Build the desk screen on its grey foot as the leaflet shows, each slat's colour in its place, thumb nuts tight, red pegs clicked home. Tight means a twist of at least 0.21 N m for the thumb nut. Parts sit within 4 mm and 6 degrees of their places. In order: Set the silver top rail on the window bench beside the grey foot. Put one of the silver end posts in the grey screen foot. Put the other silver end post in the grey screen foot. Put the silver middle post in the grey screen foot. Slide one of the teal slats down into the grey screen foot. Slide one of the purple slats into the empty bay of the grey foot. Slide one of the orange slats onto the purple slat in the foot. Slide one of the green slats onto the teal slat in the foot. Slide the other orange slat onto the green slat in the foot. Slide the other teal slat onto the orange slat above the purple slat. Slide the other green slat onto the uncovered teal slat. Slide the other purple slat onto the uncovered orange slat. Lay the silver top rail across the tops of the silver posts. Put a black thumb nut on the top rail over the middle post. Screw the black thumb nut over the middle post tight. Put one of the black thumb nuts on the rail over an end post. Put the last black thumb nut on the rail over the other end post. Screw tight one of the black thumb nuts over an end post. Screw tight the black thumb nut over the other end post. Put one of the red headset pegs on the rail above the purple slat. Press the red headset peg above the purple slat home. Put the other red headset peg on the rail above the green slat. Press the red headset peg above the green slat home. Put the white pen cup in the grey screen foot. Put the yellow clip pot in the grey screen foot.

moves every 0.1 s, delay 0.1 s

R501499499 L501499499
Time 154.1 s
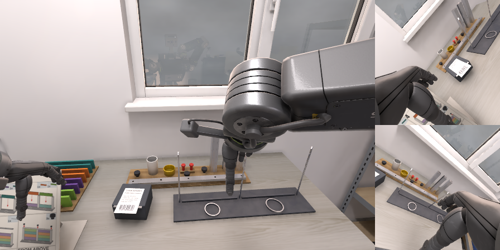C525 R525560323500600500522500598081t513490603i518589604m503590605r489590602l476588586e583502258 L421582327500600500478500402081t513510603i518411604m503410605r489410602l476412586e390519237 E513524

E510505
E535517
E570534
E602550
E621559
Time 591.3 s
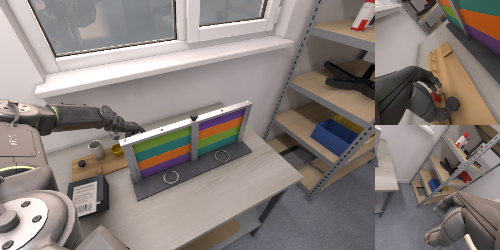C542 R636570273500600499549501587040t513512605i520566605m505565605r492534555l482533550e623548181 L447650390500600499423499436040t513487604i520434605m505434605r492466555l482467550e412563319 E534541

L499511499
hold
hold
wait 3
L501498500
hold
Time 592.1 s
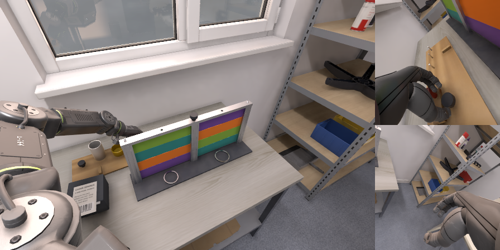C542 R636570273500600499549501587040t513512605i520566605m505565605r492534555l482533550e623548181 L447655390500600500424500435040t513487604i520434605m505434605r492466555l482467550e413565320 E534541

hold
hold
L501505499
L501511498e504510502
L501516498500499500500e505514502
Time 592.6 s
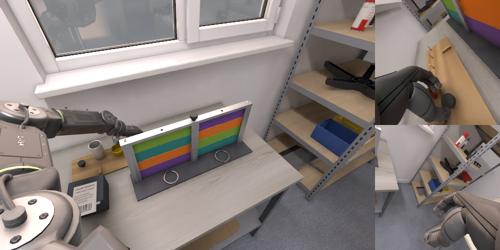C542 R636570273500600499549501587040t513512605i520566605m505565605r492534555l482533550e623548181 L447655390500600500424500435040t513487604i520434605m505434605r492466555l482467550e414566320 E534541

L500516498
L500511498
hold
hold
hold
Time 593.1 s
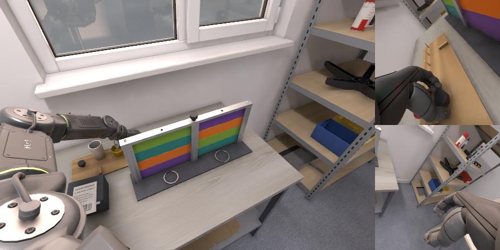C542 R636570273500600499549501587040t513512605i520566605m505565605r492534555l482533550e623548181 L447660390500600500424500434040t513487604i520434605m505434605r492466555l482467550e415570320 E534541

Lt500497500i500503500m500503500
Lt500495500i500505500m500505500
L500500500
Lt500496500i500505500m500505500
Lt500496500i500504500m500505500
Lt500496500i500504500m500505500
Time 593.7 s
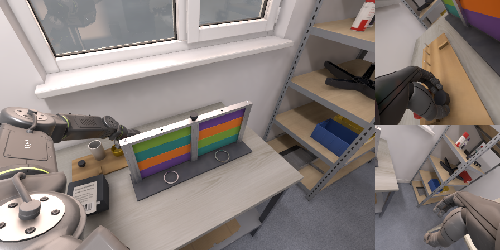C542 R636570273500600499549501587040t513512605i520566605m505565605r492534555l482533550e623548181 L447660390500600500425500434030t513482604i520440605m505440605r492466555l482467550e415570320 E534541

Lt500496500i500504500m500505500
Lt500501500i500504500m500501500
Lt500498499i499500500m500501499
Lt500493499i499501500m500503499r500500499l500500499
Lt500490498m500503499r500500497l500500498
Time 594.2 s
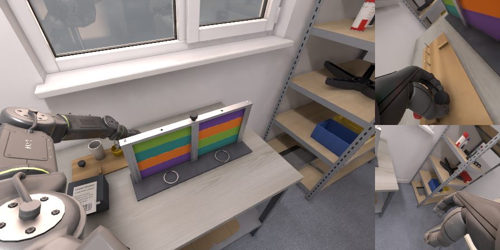C542 R636570273500600499549501587040t513512605i520566605m505565605r492534555l482533550e623548181 L447660390500600500425500434025t513481604i520443605m505443605r492466555l482467550e415570320 E534541

Li500503499l501500498
Li500504499m500505499l501500498
Lr500500498l501500498
Lr500500498
Lr500500498l500500498
L500494498
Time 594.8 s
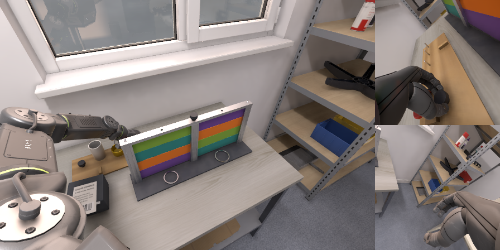C542 R636570273500600499549501587040t513512605i520566605m505565605r492534555l482533550e623548181 L447660390500600500425500434023t513479604i520443605m505443606r492466551l483467547e415570320 E534541

L500486498r500499498l500499498
L502473501e490490494
L507461505
L514450509
L522443512
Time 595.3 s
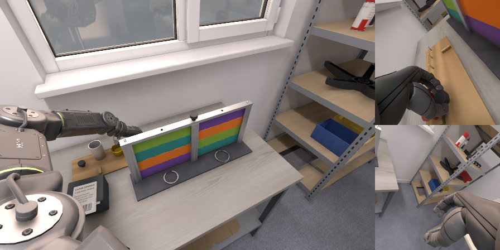C542 R636570273500600499549501587040t513512605i520566605m505565605r492534555l482533550e623548181 L448653390500600500425500434023t513479604i520443605m505443606r492465549l482466544e412567319 E534541

L527440508
L532441500500499500500
L534443489500498500500
L536445480
L537446474500498499500
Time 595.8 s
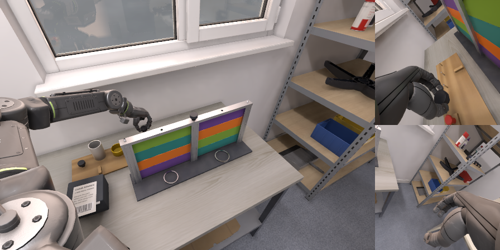C542 R636570273500600499549501587040t513512605i520566605m505565605r492534555l482533550e623548181 L459630392499600500425499434023t513479604i520443605m505443606r492465549l482466544e409560316 E534541

L537448472500498499500
L537449470500498499500
L537450469500498500500
L537452466499498500500
L537455462499498500500
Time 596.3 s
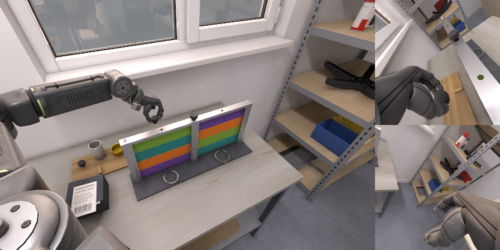C542 R636570273500600499549501587040t513512605i520566605m505565605r492534555l482533550e623548181 L475608381500600501427500432023t513479604i520443605m505443606r492465549l482466544e405557313 E534541

L536459457499498499500
L536463453500498499500t501493499m500505498r499499499
L533469451
L530473453499498500500
L524479460
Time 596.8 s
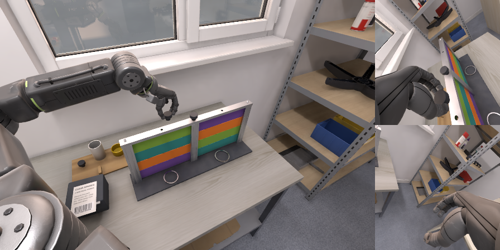C542 R636570273500600499549501587040t513512605i520566605m505565605r492534555l482533550e623548181 L490591364500600501429501429024t513480605i520443605m505444605r491464548l482466544e406555313 E534541

L518485470
L512491480
hold
L502498495
hold
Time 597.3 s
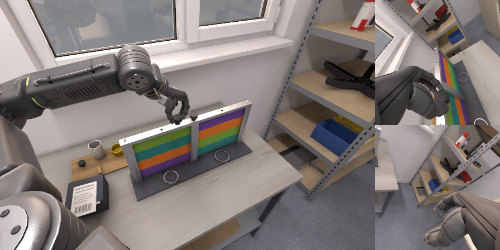C542 R636570273500600499549501587040t513512605i520566605m505565605r492534555l482533550e623548181 L497585352500600500430500428024t513480605i520443605m505444605r491464548l482466544e408554316 E534541

hold
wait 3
L498500499
hold
hold
hold
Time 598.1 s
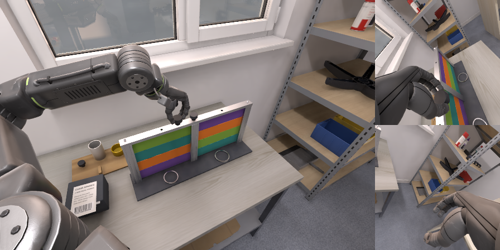C542 R636570273500600499549501587040t513512605i520566605m505565605r492534555l482533550e623548181 L497585352500600500430500428024t513480605i520443605m505444605r491464548l482466544e408554316 E534541

hold
B500500502
B500500509
B500500519
B499499530
B499499540
B499499550
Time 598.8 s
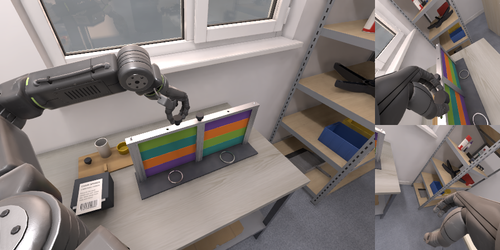C542 R636570273500600499549501587040t513512605i520566605m505565605r492534555l482533550e623548181 L497585352500600500430500428024t513480605i520443605m505444605r491464548l482466544e408554316 E534541

B499499558
B498499566
B498499572
B498499577
B498499581
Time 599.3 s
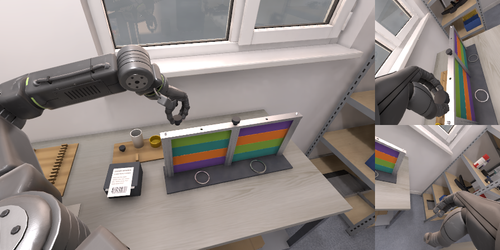C542 R636570273500600499549501587040t513512605i520566605m505565605r492534555l482533550e623548181 L497585352500600500430500428024t513480605i520443605m505444605r491464548l482466544e408554316 E534541

B498499584
B499499585
B499498585
B498498584
B498499581
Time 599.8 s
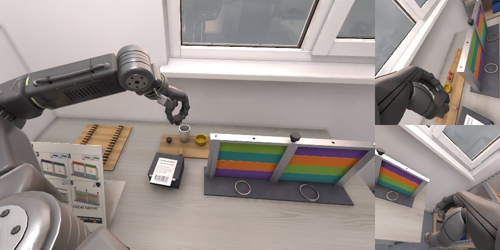C542 R636570273500600499549501587040t513512605i520566605m505565605r492534555l482533550e623548181 L497585352500600500430500428024t513480605i520443605m505444605r491464548l482466544e408554316 E534541

B498499576
B498499570
B498499564
B499499556
B499499547
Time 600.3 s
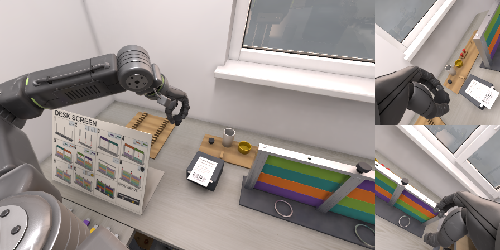C542 R636570273500600499549501587040t513512605i520566605m505565605r492534555l482533550e623548181 L497585352500600500430500428024t513480605i520443605m505444605r491464548l482466544e408554316 E534541

B500500538
B500500528
B500500517
B499500508
B500500507
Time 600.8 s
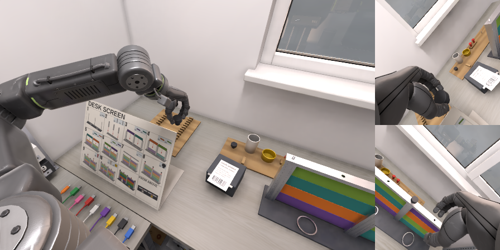C542 R636570273500600499549501587040t513512605i520566605m505565605r492534555l482533550e623548181 L497585352500600500430500428024t513480605i520443605m505444605r491464548l482466544e408554316 E534541

L500499498 B500500514
B499500526
B499500537
B499500547
B499501556
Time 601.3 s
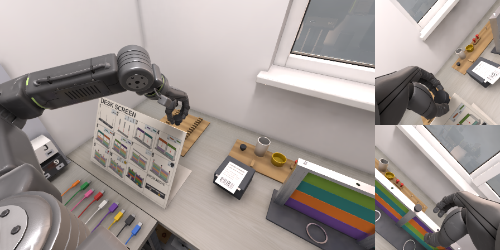C542 R636570273500600499549501587040t513512605i520566605m505565605r492534555l482533550e623548181 L497585352500600500430500428024t513480605i520443605m505444605r491464548l482466544e408554316 E534541

B498501564
Lt499492498m500504499 B498501570
B498500576
B498501580
B498501583
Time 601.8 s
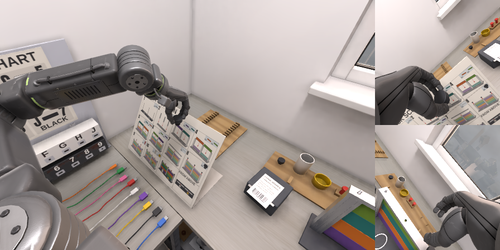C542 R636570273500600499549501587040t513512605i520566605m505565605r492534555l482533550e623548181 L497585352500600500430500428023t513479604i520443605m505444606r491464548l482466544e408554316 E534541

B497501585
B497500585
B498501584
B498501580
B498501576
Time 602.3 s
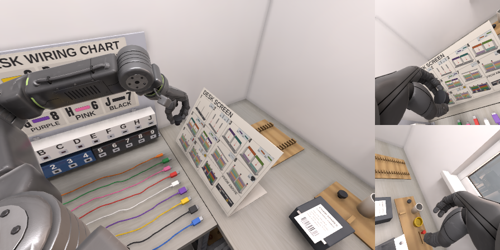C542 R636570273500600499549501587040t513512605i520566605m505565605r492534555l482533550e623548181 L497585352500600500430500428023t512479604i520443605m505444606r491464548l482466544e408554316 E534541

Lt501492498 B498500570
B499500564
B499500556
B499501548
B499501538
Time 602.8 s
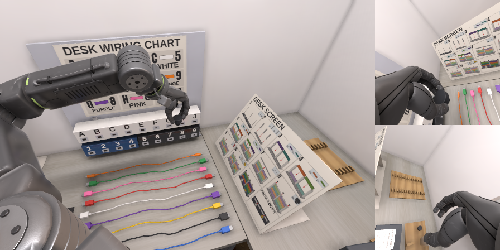C542 R636570273500600499549501587040t513512605i520566605m505565605r492534555l482533550e623548181 L497585352500600500430500428023t513479604i520443605m505444606r491464548l482466544e408554316 E534541

B499501527
B499500516
hold
hold
hold
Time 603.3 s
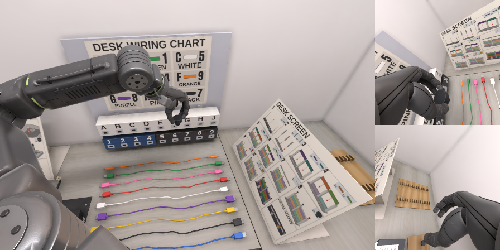C542 R636570273500600499549501587040t513512605i520566605m505565605r492534555l482533550e623548181 L497585352500600500430500428023t513479604i520443605m505444606r491464548l482466544e409554316 E535541

hold
Lt501493499m500505498
hold
hold
hold
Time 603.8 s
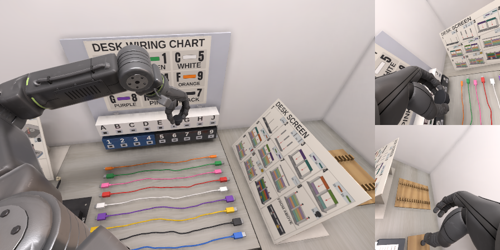C542 R636570273500600499549501587040t513512605i520566605m505565605r492534555l482533550e623548181 L497585352500600500430500428024t513480604i520443605m505444605r491464548l482466544e408554316 E534541

E497500
E483500
E460500
E431500
E401500
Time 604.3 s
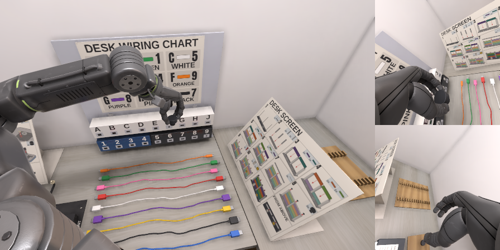C542 R634570280500600499544501590040t513512605i520566605m505565605r492534555l482533550e625548187 L490585351500600500434500425024t513480604i520443605m505444605r491464548l482466544e404554311 E531541

E374500
E351500
E336500
E327500
E326500
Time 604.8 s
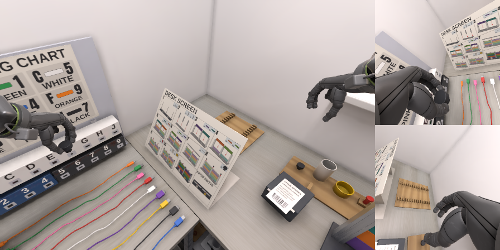C542 R577570347500600499482501598040t513512605i520566605m505565605r492534555l482533550e626548268 L420585319500600500492500400024t513480604i520443605m505444605r491464548l482466544e374554235 E495541

E332500
E346500
E367500
E393500
E423500
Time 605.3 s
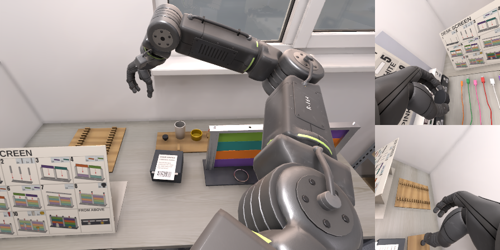C542 R463570362501600500414501551040t513512605i520566605m505565605r492534555l482533550e555548346 L380585225500600500569500428024t513480604i520443605m505444605r491464548l482466544e413554136 E446541

E455500
hold
hold
hold
hold
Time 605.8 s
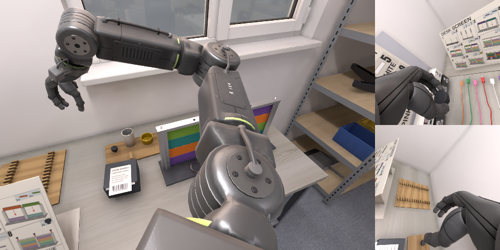C542 R429570346501600500404501527040t513512605i520566605m505565605r492534555l482533550e522548355 L385585193500600500586500449024t513480604i520443605m505444605r491464548l482466544e441554115 E431541

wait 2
R500507504500504500500
R499516509500509500500
R498529516500516500500
R496540522500522500500
R495549528500527501500
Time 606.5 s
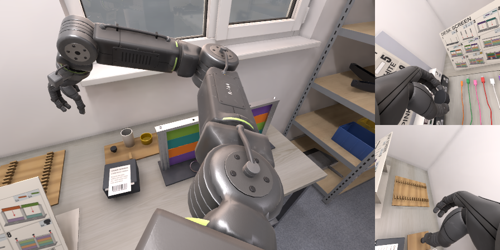C542 R428575349501600500406501535040t513512605i520566605m505565605r492534555l482533550e521549356 L385585192500600500586500449024t513480604i520443605m505444605r491464548l482466544e441554115 E431541

R494555531501530501500
R494558533501532501500
R494559533501533500500
R494559533501533500500e476511500
R494559533501533500500
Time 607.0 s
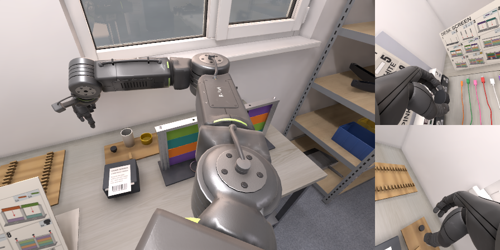C542 R425597361501600499429501570040t513512605i520566605m505565605r492534555l482533550e517555356 L385585192500600500586500449024t513480604i520443605m505444605r491464548l482466544e441554115 E431541

R494559533501533501500
R494560533501533501500
R494560533501533501500
R494560533501533500500
R493559534501533500500e453526483
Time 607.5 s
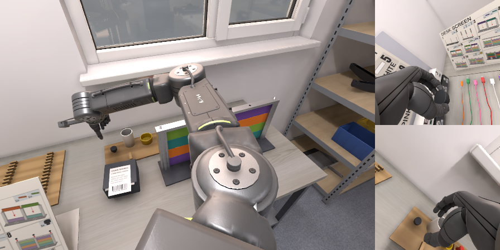C542 R422622375500600499469501595040t513512605i520566605m505565605r492534555l482533550e505561354 L385585192500600500586500449024t513480604i520443605m505444605r491464548l482466544e441554115 E431541

R494558532501532500500e448529479
R495555527501527501500e453530476
R497550519501520501500e461531475
R499540511501512501500e471526479
R500529505
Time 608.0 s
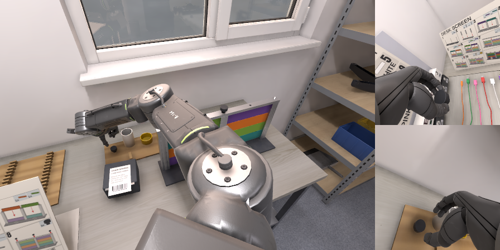C542 R420646388500600499510501600040t513512605i520566605m505565605r492534555l482533550e486573346 L385585192500600500586500449024t513480604i520443605m505444605r491464548l482466544e441554115 E431541

R501517501
hold
hold
hold
hold
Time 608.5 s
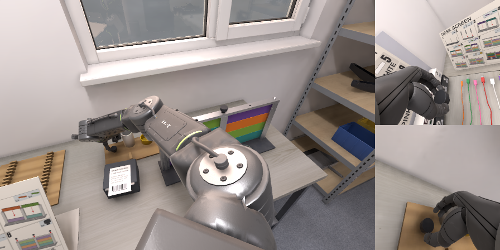C542 R420654389500600500515500599040t513512605i520566605m505565605r492534555l482533550e482578343 L385585192500600500586500449024t513480604i520443605m505444605r491464548l482466544e441554115 E431541

hold
R501499500
R501499501
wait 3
R501505499
R501511499
R501516499
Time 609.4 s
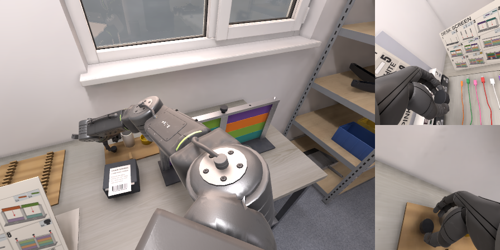C542 R420655390500600500515500599040t513512605i520566605m505565605r492534555l482533550e481578342 L385585192500600500586500449024t513480604i520443605m505444605r491464548l482466544e441554115 E431541

R500515499
R501510499
R501504499
hold
hold
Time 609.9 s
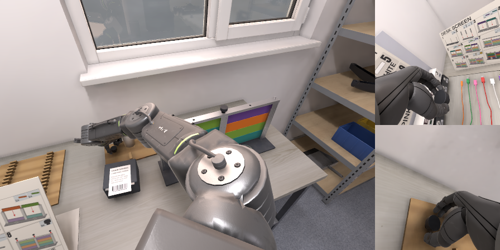C542 R420660389500600500515500599040t513512605i520566605m505565605r492534555l482533550e480581340 L385585192500600500586500449024t513480604i520443605m505444605r491464548l482466544e441554115 E431541

R501500499t500503500i500497500m500497500
Rt500505500i500495500m500495500
Rt500505500i500495500m500495500
R501500500t500505500i500495500m500495500
Rt500505500i500495500m500495500
Ri500495500m500495500
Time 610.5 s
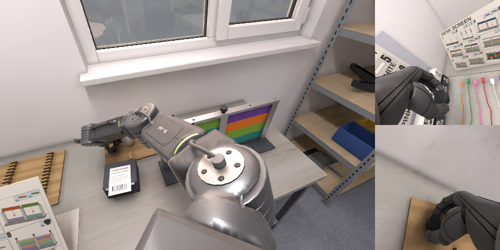C542 R419660389500600500515500599030t513517605i520560605m505560605r492534555l482533550e479582340 L385585192500600500586500449024t513480604i520443605m505444605r491464548l482466544e441554115 E431541

Rt500505500i500495500m500495500
Rt500501500i500499500m500499500
Rt500507498i500498499m500498498r500500499
Rt501509498i500497499m500497498r500500497l501500498
hold
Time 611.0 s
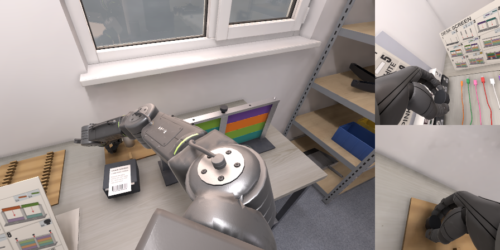C542 R419660389500600500515500599025t513519605i520557606m505557606r492534555l482533550e479582340 L385585192500600500586500449024t513480604i520443605m505444605r491464548l482466544e441554115 E431541

Rt501508498i499495499m500495499
Rr500500498l500500498
Rr500500498
hold
Rr500500498l500500498
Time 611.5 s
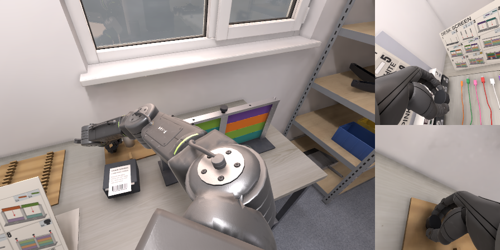C542 R419660389500600500515500599023t513520604i520556605m505556605r492534551l482533547e479582340 L385585192500600500586500449024t513480604i520443605m505444605r491464548l482466544e441554115 E431541

R501495499
R501487499
R501476497500497500500
R501465494500491500500r500501499l500501499 Lm500503499
R501455488500482500500
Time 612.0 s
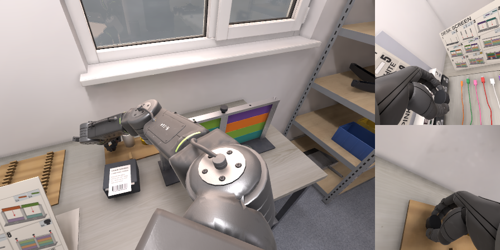C542 R419656389500600500513500599023t513520604i520556605m505556605r492534550l482533545e481580341 L385585192500600500586500449024t513480604i520443605m505444605r491464548l482466544e441554115 E431541

R502448482500473500500e538466527
R502445476500465500500e544465525
R502443473499461500500t500509499r499501499e543467521
R501443472499459499500
R501442473499459499500
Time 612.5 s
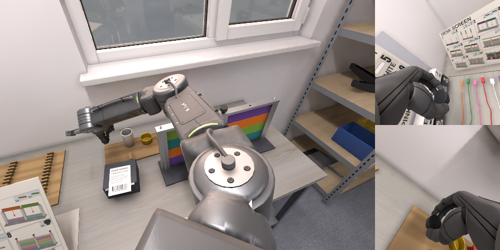C542 R419634381500600500471500596023t513520605i520556605m505556605r492535549l482534544e497567352 L385585192500600500586500449024t513480604i520443605m505444605r491464548l482466544e441554115 E431541

R501442473500459500500
R501442473499460500500
R501442473499460500500
R500442473499460500500
R500446475500462501500
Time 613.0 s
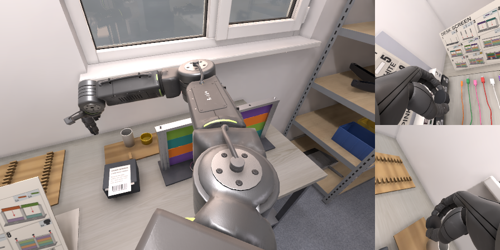C542 R419611370501600500423500564023t513520605i520556605m505556605r491535548l482534544e512558355 L385585192500600500586500449024t513480604i520443605m505444605r491464548l482466544e441554115 E431541

R500452478500466501500
R500462482499473500500
R500471487499480500500
R500481492499487500500e500492499
hold
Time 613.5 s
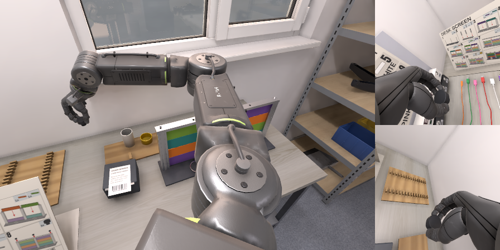C542 R419594362500600500404500528023t513520605i520556605m505556605r491535548l482534544e517554356 L385585192500600500586500449024t513480604i520443605m505444605r491464548l482466544e441554115 E431541

hold
R501498499
hold
hold
B500500499
B499498492
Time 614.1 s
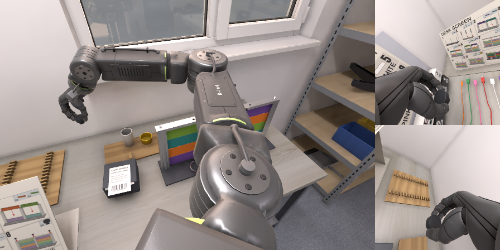C542 R419592361500600500403500524023t513520605i520556605m505556605r491535548l482534544e517552356 L385584192500600500586500449024t513480604i520443605m505444605r491464548l482466544e441554115 E431541

B498495479
B496491464
B495488450
B493485439
B492483430
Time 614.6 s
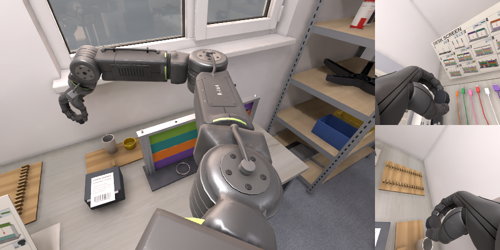C542 R419592361500600500403500524023t513520605i520556605m505556605r491535548l482534544e514552355 L385584192500600500586500449024t513480604i520443605m505444605r491464548l482466544e443554113 E431541

B491481425
B492481423
B492482425
B492483431
B493485439
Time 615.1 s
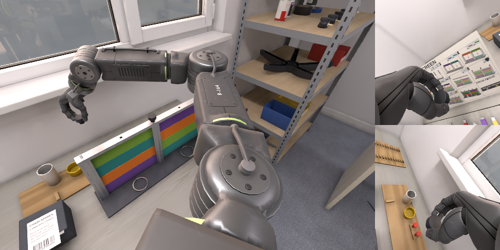C542 R419592361500600499403500524023t513520605i520556605m505556605r491535548l482534544e513552354 L385584192500600500586500449024t513480604i520443605m505444605r491464548l482466544e443554112 E431541

B495488450
B496492464
B498495480
B499497490
B500497487
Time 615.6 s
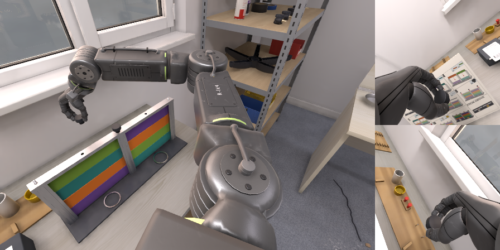C542 R419592361500600499403500524023t513520605i520556605m505556605r491535548l482534544e516552355 L385584192500600500586500449024t513480604i520443605m505444605r491464548l482466544e441554114 E431541

B501494474
B502490459
B502486446
B501483435
B501481428
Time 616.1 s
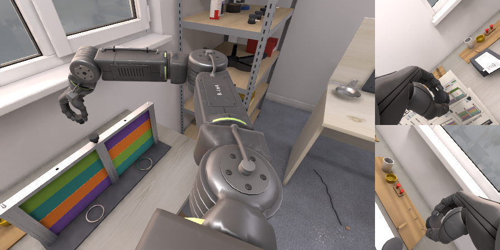C542 R419592361500600500403500524023t513520605i520556605m505556605r491535548l482534544e514552355 L385584192500600500586500449024t513480604i520443605m505444605r491464548l482466544e444554113 E431541

B501480424
B501480423
B501481425
B502483432
B502485441
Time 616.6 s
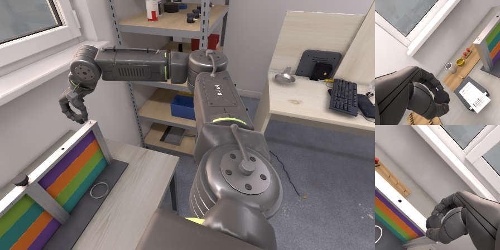C542 R419592361500600500403500524023t513520605i520556605m505556605r491535548l482534544e513552354 L385584192500600500586500449024t513480604i520443605m505444605r491464548l482466544e444554112 E431541

B501488452
B500491465
B500495481
hold
hold
